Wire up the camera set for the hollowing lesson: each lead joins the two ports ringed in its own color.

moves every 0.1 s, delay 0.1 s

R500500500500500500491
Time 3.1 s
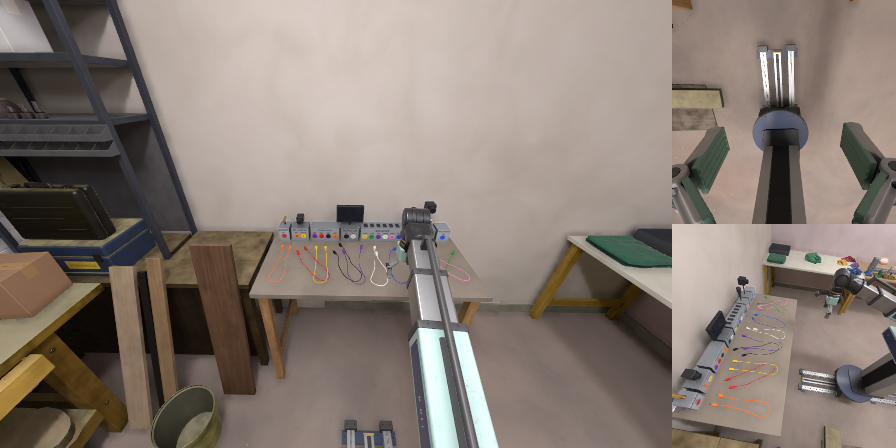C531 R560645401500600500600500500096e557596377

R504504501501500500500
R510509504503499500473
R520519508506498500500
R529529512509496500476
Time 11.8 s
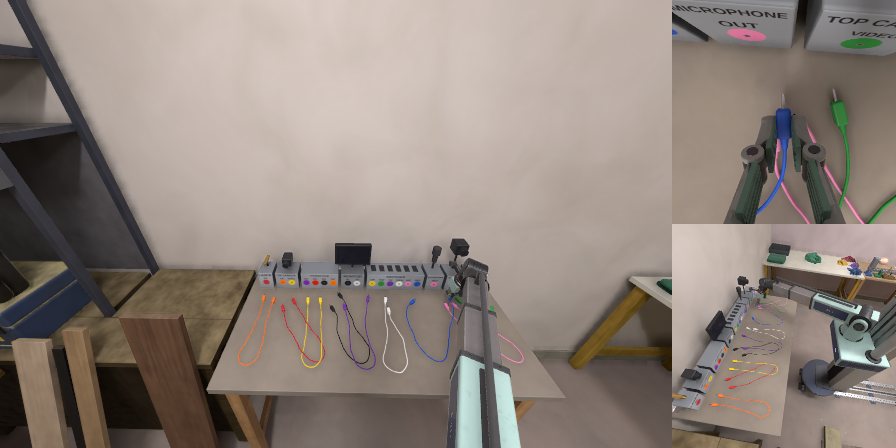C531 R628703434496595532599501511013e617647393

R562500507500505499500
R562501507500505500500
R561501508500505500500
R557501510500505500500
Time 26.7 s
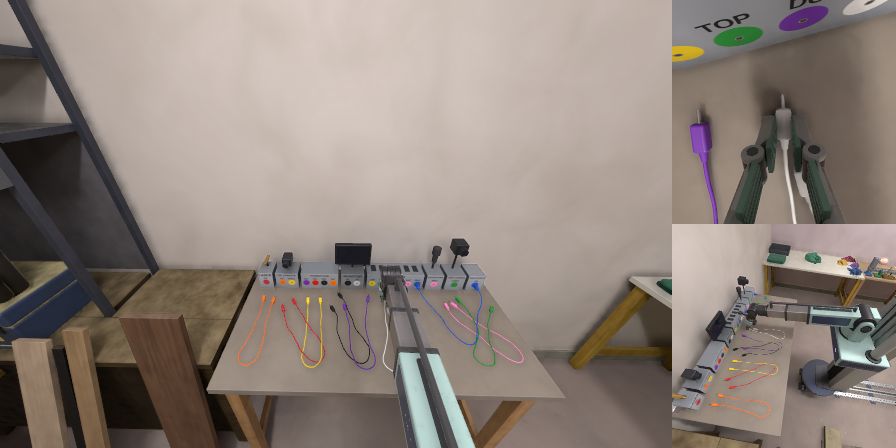C531 R556711435507595532598500479013e551654392

R497482500500499500500
R484476502500497500500
R467477505500494500500
R451485508500491500500
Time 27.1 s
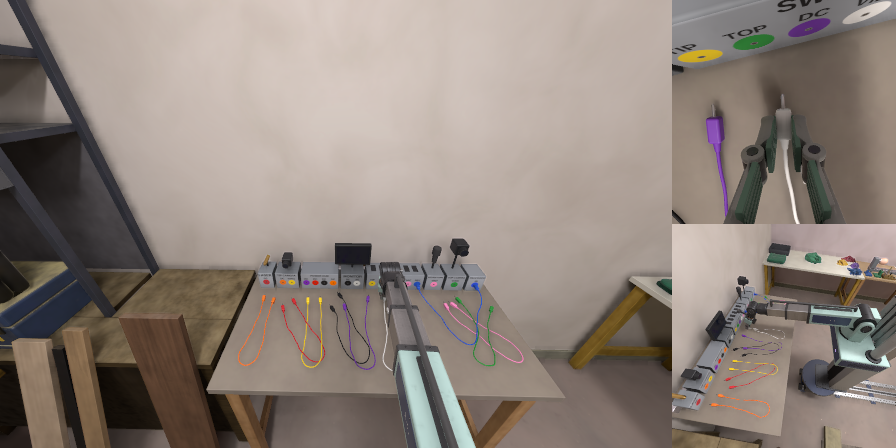C531 R553706435506595532598500481013e550650392

R443493510500489500500
R440499510500488500500
R442500512500489500500
R457501515500492500500
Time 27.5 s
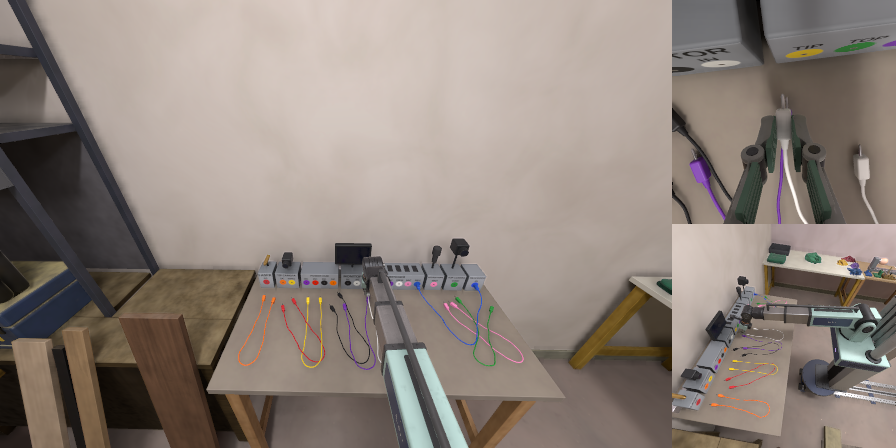C531 R534703438502595532600500494013e536647394

R473501518500495501500
R489500514
R496500508
hold
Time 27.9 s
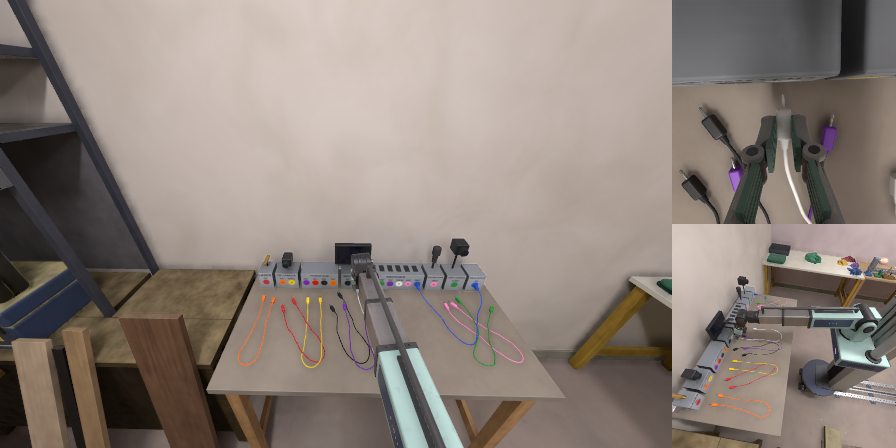C531 R524703443500595532600500500013e527647400

hold
hold
R501499503
R501499506
R501499509
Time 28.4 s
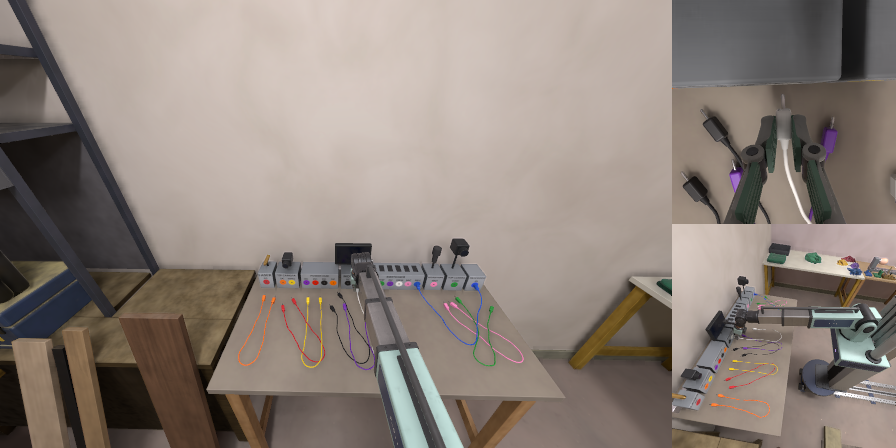C531 R524703444500595532600500500013e527647400

R500500510
R500500511
R500500512
R500500515501500500500
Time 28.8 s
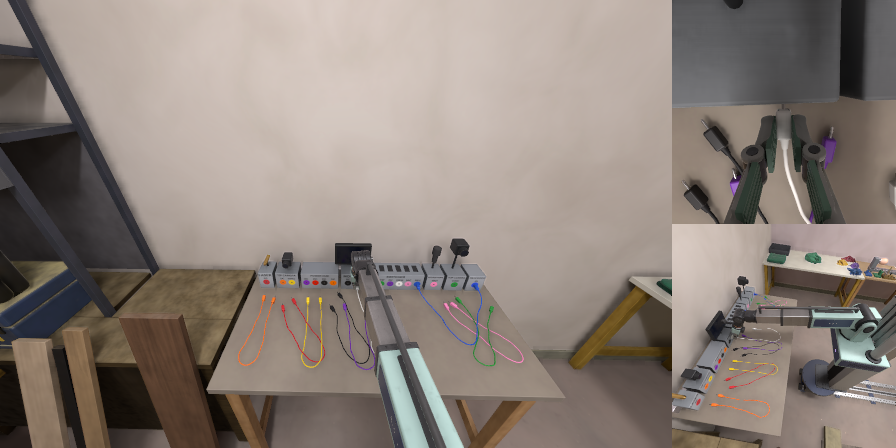C531 R524703447500595532600500500013e527647404

R500500517503500500500
R500500514
hold
hold
